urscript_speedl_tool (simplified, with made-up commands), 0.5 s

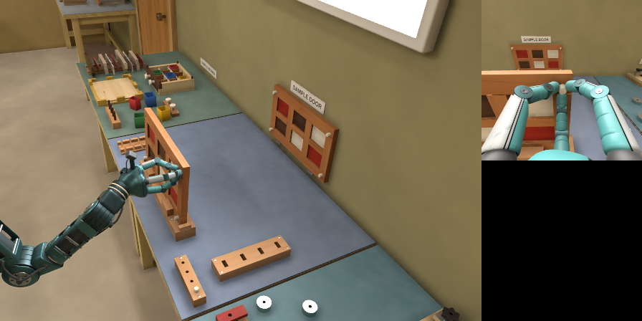R -162 694 925, 90 1 43, 37 50 -78, 12, tips 0 -13 151, 14 8 152, -11 7 151. Base. Camera 939, 2 57 82, 100 -4 0

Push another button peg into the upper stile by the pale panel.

speedl(in_tool([0.000, 0.001, -0.032, 0.00, 0.00, 0.00]), a=5)
rq_move(234)
set_thumb([0.000, -0.003, 0.001])
set_index([0.000, 0.000, 0.000])
set_middle([0.000, 0.000, 0.000])
set_base([0.000, 0.000, 0.000])
